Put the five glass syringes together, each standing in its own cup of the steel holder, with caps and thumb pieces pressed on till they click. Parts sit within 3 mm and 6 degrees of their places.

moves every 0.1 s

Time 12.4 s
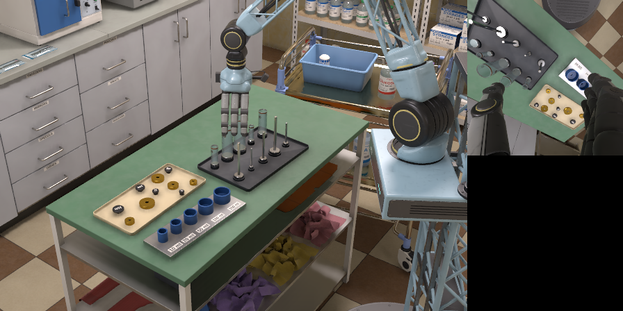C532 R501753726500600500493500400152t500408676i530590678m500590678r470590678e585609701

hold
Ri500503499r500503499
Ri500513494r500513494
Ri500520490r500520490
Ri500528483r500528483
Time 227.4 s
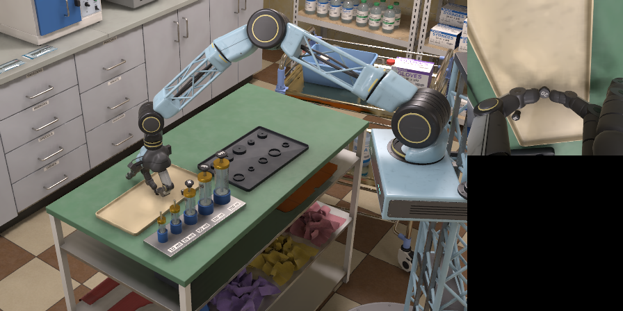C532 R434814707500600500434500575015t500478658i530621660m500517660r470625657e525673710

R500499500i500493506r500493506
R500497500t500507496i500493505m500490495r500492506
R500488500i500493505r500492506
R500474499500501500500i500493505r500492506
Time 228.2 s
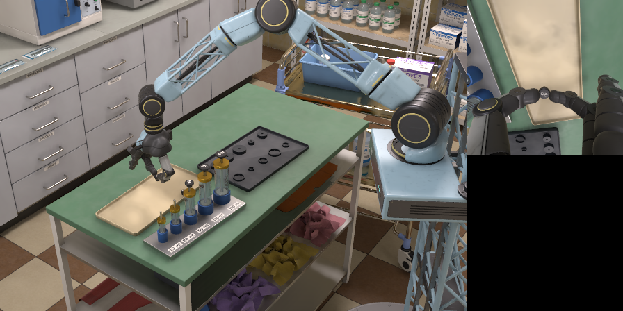C532 R437795701499600500436499577015t500478658i530605672m500517660r470606671e531658707

R516471456500502499500i500499500r500492504
R517475453500503499500i500497502r500494503
R517477454499503499500i500495502r500495502e509474479
R517478454499502499500i500496502r500496502e510476480
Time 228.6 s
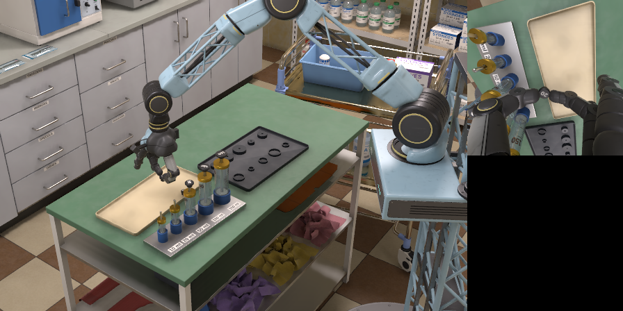C532 R444783681500600500439500580015t500478658i530604673m500517660r470598675e535645697

R517478454500502500500e510477478
R517477452500503500500i500496502e510478477
R516481455
R514489461499502499500
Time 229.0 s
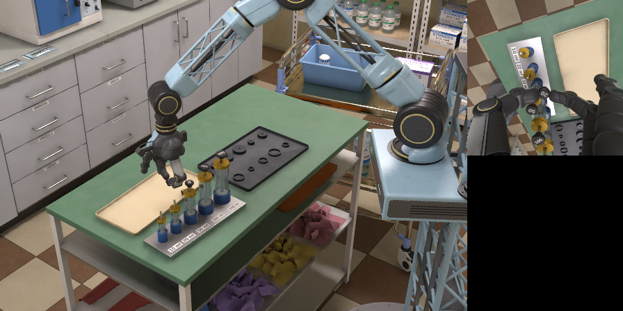C532 R451774661499600501442499582015t500478658i530599675m500517660r470595676e540635687

R510499472499502499500t500508496i500497501
R505508487
R501509497
R499505501i500498500
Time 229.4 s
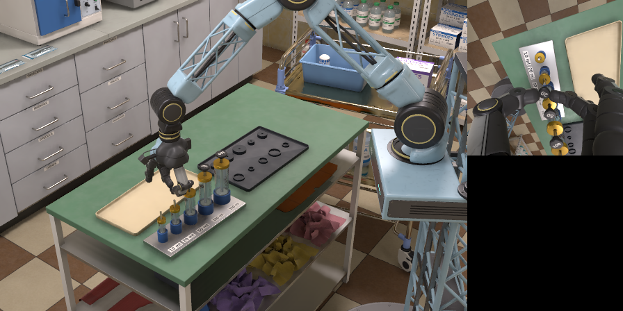C532 R454775654500600500444500583015t500478658i530596676m500517660r470595676e539634683

hold
hold
R501510500t500509496i500502500m500487494r500501499
R501519500t500513493i500503499m500480489r500502499
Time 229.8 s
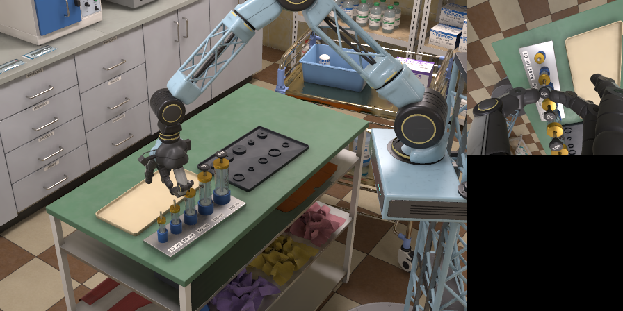C532 R454777654500600500444500583015t500479658i530595676m500517660r470595676e539635683

R501518500t500515492i500501500m500478488r500501499
R500512500m500477487
R501510500t500516491i500499501r500499500
R500512500e494507501
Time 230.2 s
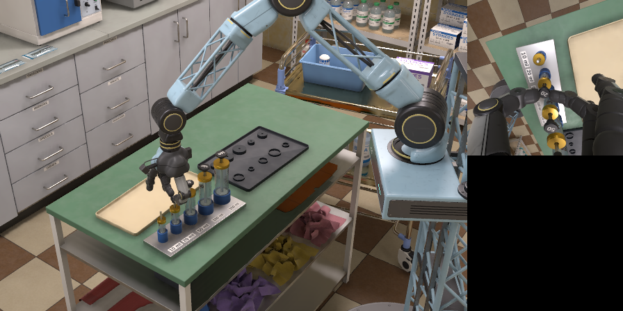C532 R454784654500600500444500583015t500479658i530596676m500517660r470595676e536638682

R500514500t500515491e494508502
R500518500e493510501
R500517500e493509500
R501516500e494507499
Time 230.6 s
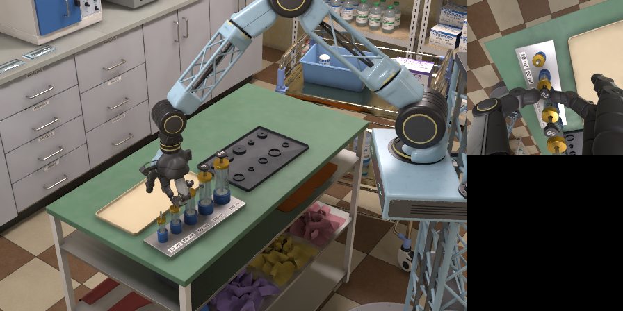C532 R453785654499600500444500583016t500479656i530595676m500518658r470595676e535639683

Re495507499
hold
R501514500t500514495i500499500m500477490r500500501
R501506500t500512496m500480492
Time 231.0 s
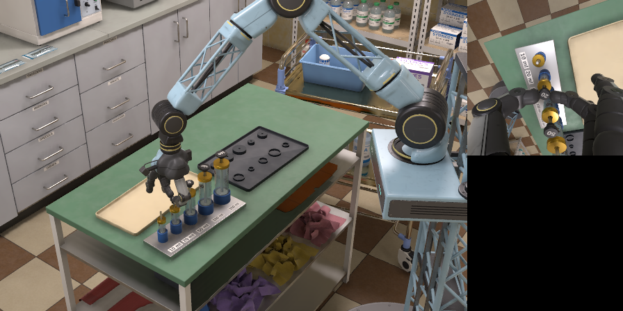C532 R453785654499600500444500583016t500479656i530595677m500518658r470595676e535639683

R501498500t500511497m500482493
R501490500t500510497m500484494r500499500
R501485500m500485493
R500488500t500509495m500486493
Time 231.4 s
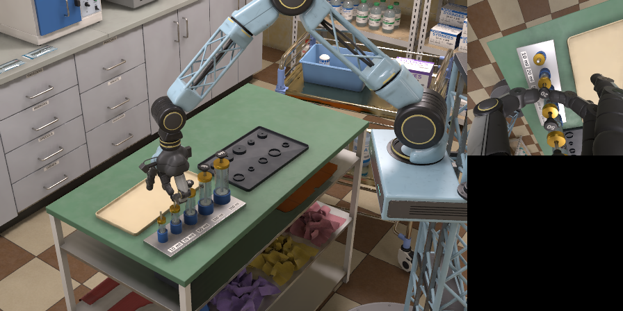C532 R454781654500600500444500583015t500479659i530594677m500517660r470594677e537637682

hold
Rm500487493
hold
hold
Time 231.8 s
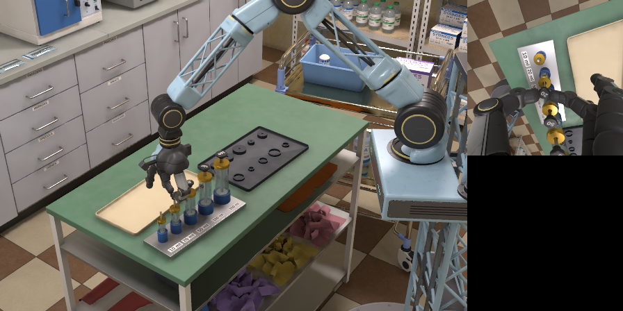C532 R454780654500600500444500583015t500479659i530594676m500517660r470594676e537636682

Rt500508496m500488494
R500501500t500506497m500491496
R500506500t500502499m500497499
R500510500t500499500m500501500e495506502
R500508500e496505502
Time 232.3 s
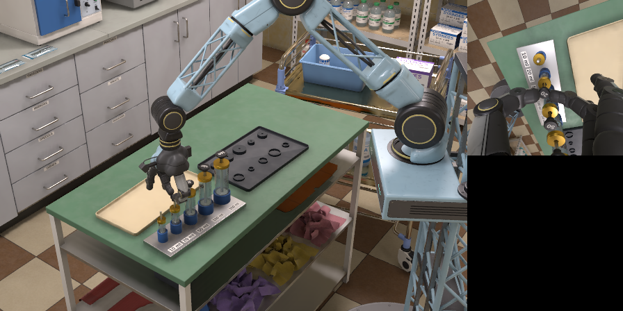C532 R454782654500600500444500583015t500479659i530594676m500517660r470594676e536637683

R501503500500501500500t500498500e498502501
Rt500497500i500510495m500504500r500510495
Rt500494500i500517491m500507500r500519489
Ri500520488m500508500r500520489
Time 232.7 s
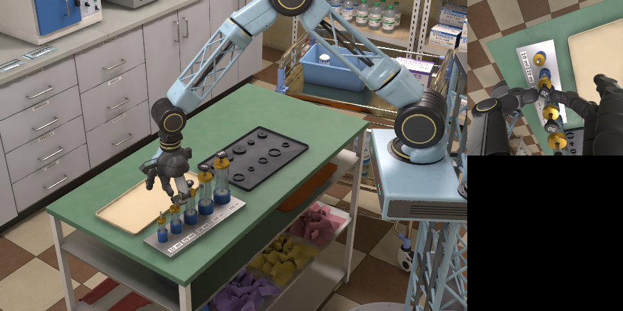C532 R454783654500600500444500583019t500477658i530599674m500519660r470599674e536638683

Ri500516489r500519487
Ri500514489r500512491
Ri500510492r500508493
Rr500505496
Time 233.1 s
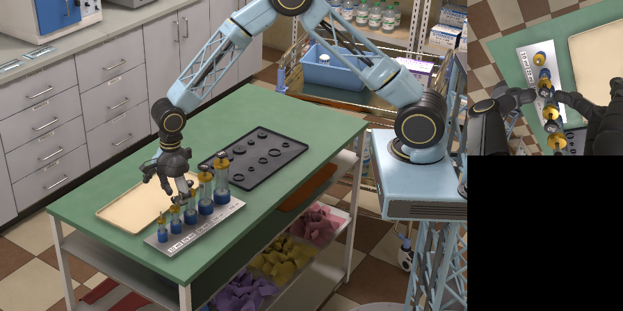C532 R454783654500600500444500583030t500472658i530619661m500526660r470621660e536638683

Ri500503498
Ri500502499
hold
R500497500t500502500m500498500
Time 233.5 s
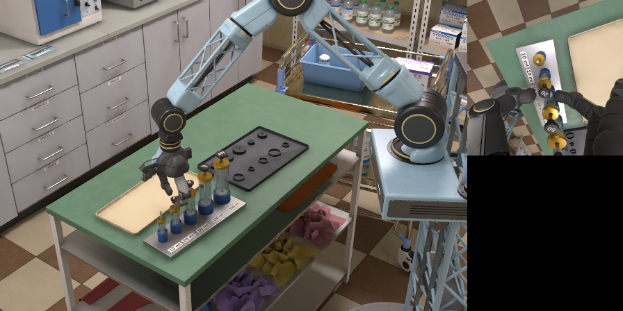C532 R454783654500600500444500583031t500472658i530625657m500526660r470625657e536638683

R500484501500502500500t500505500m500495500
R500472504500506500500t500502499i500499500m500496499
R502476520500514500500i500501499m500499500
R502490538500521500500t500503500m500498500
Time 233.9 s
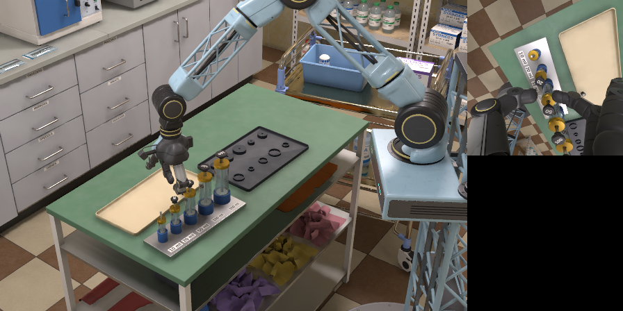C532 R454774659500600500457500590024t500475658i530622660m500522660r470624657e540633683

R502501550500524500500t500501499i500502498m500496498r500499500e507498516
R503506552500524500500t500501500i500503497m500499500r500500499
R503508551500523500500i500502498m500499500r500501499
R502509550500523500500t500502499i500502498m500496499r500499501
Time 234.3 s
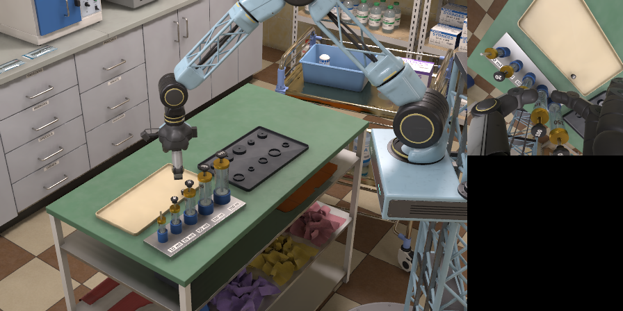C532 R455776679500600500487500599021t500476658i530621660m500520660r470624657e543632689

R502513549500524500500t500501500i500503497m500500501r500501500
R503519547500526500500t500501500i500505496e496510514
R503528541501528500500e491515512
R502536534501528500500i500504497
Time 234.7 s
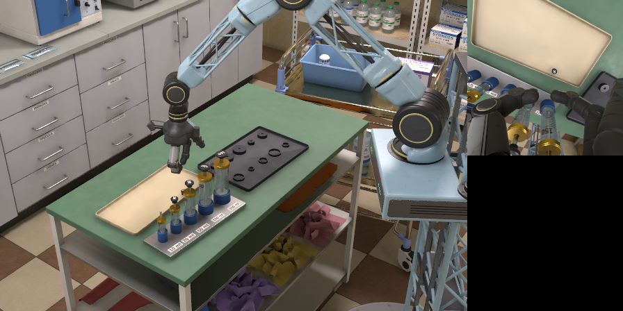C532 R457787701500600500532500595020t500477658i530625657m500520660r470625657e541637695

R501542523501527500500i500501499m500501500
R500545515501526500500
R500541508501521501500
R500532502500515501500
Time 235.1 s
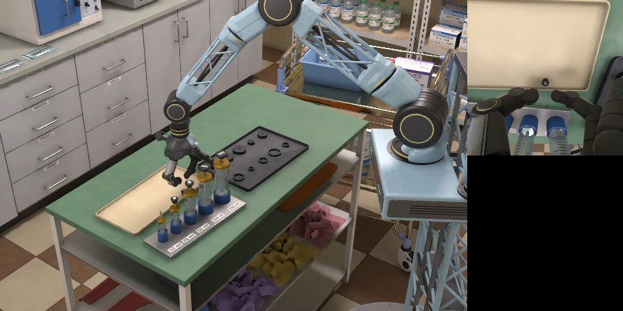C532 R457805707500600500562500578020t500477658i530623659m500520660r470625657e533647695

R501517500i500502498
R501505500501502500500
hold
hold
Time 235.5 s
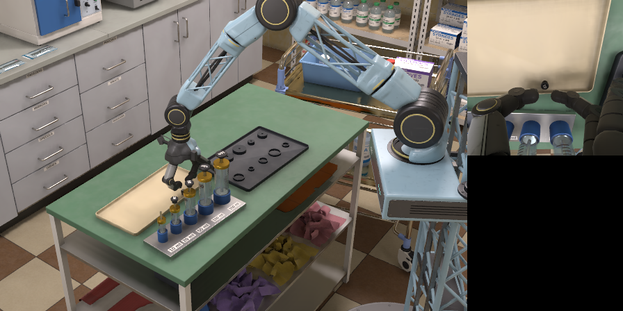C532 R457808706500600500566500575020t500477658i530623659m500520660r470625657e530650694

R499507500i500503497
R499514500
R499517500
R500514500e496510505
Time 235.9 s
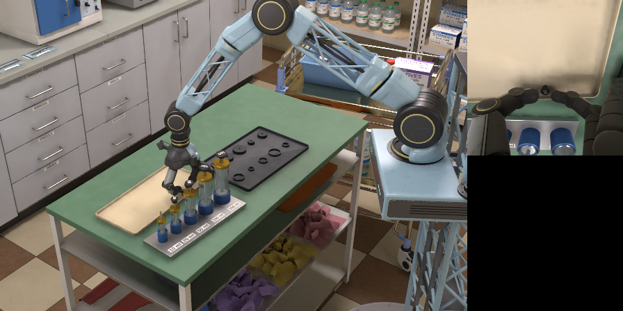C532 R456813707500600500566500575020t500477658i530622659m500520660r470625657e528653694

R501507500e499505505
Re500501502
R500500500
hold
Rt500502500i500502498m500498499
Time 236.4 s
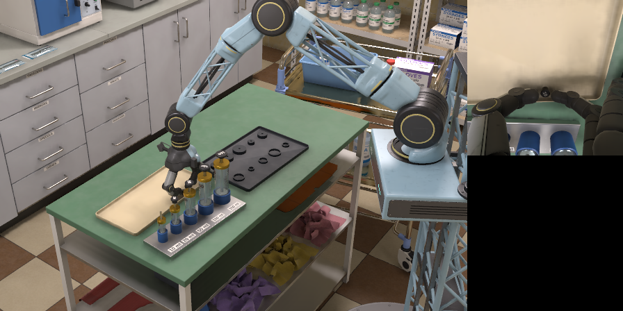C532 R456814707500600500566500575020t500477658i530622659m500520660r470625657e528655695

Rt500505500m500495499
Rm500495500
Rt500504500m500495500
Rt500503500m500495500
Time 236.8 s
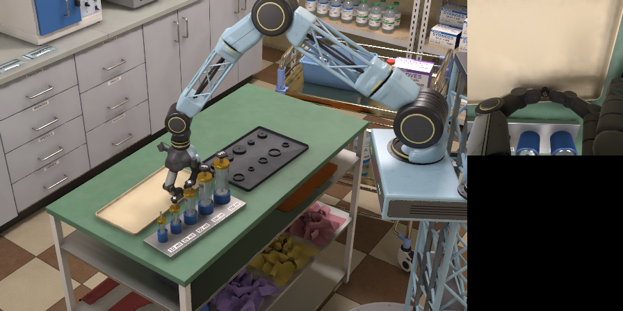C532 R456814707500600500566500575011t500481658i530621660m500516660r470625657e528655695

Rt500503500m500495500
Rt500500499m500497498r500499501
Rt500503497i500499501m500493495r500496504
Rt500505496i500495504m500490493r500492507
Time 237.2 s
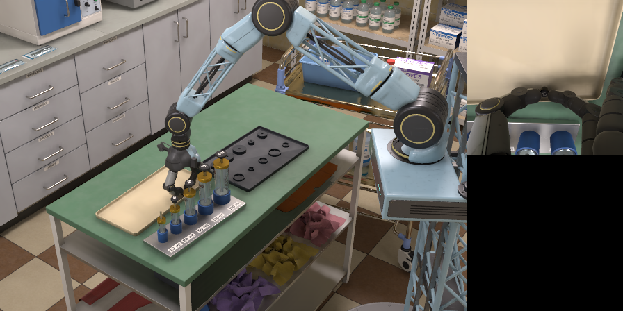C532 R456814707500600500566500575011t500481658i530621660m500515660r470624658e528655695

R500498500i500492506m500490495r500491507
R500494500t500507497i500491507r500492507
R500481499500497500500i500492506r500492506
R500468497500493500500i500492505m500490495r500492505
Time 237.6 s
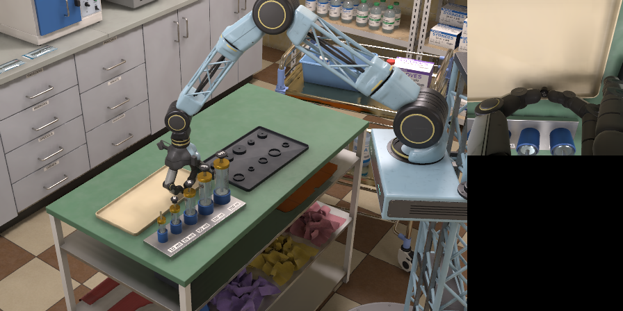C532 R457811706500600500564500577010t500481658i530612667m500514660r470614666e529652695

R498457489500488500500t500507496i500496502r500492505
R496455478500484500500i500498501r500493504
R493461466500483500500i500495503r500492504e513478489
R492469457500484499500i500493504r500493504
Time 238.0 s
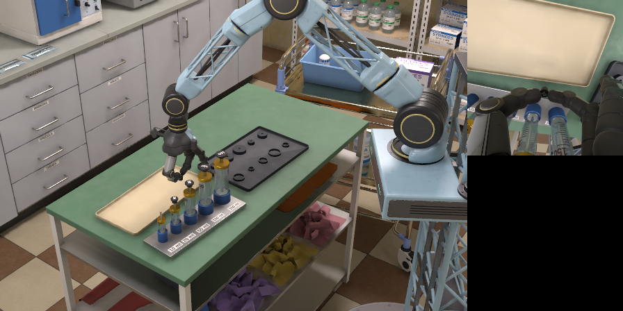C532 R455793698499600500547500588010t500481658i530606671m500515660r470604672e536641691

R491475453499485499500i500495503r500493503
R491477451499485500500i500497502r500494503
R492478451500485500500i500497501
R491479451500485500500i500499500r500497501e501494483
